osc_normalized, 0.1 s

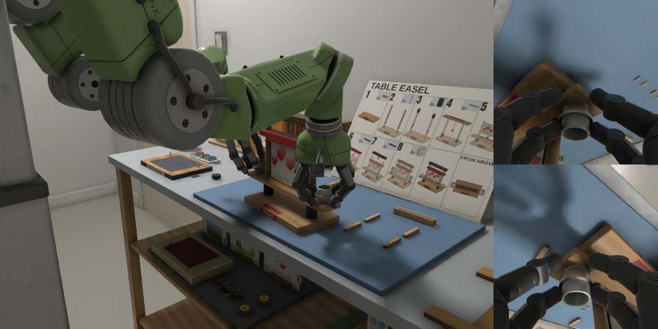R 418 -94 98, 29 22 -93, -61 79 0, 24, tips 19 -20 147, 18 20 147, -18 20 147, -18 -21 147. L 449 159 97, 24 -32 -92, 79 61 -1, 24, tips 19 20 147, 18 -20 146, -18 -20 147, -18 21 147. Base. Camera -145 -584 381, 59 76 -29, 79 -62 -2

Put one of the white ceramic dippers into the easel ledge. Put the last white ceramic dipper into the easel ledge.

[0.001, 0.001, -0.025, 0.000, 0.000, 0.000, 0.62, 0.000, 0.000, 0.000, 0.000, 0.000, 0.000, 0.000, 0.000, 0.000, 0.000, 0.000, 0.000, -0.001, 0.002, -0.023, 0.000, 0.000, 0.000, 0.61, 0.000, 0.000, 0.000, 0.000, 0.000, 0.000, 0.000, 0.000, 0.000, 0.000, 0.000, 0.000, 0.000, 0.000, 0.000]
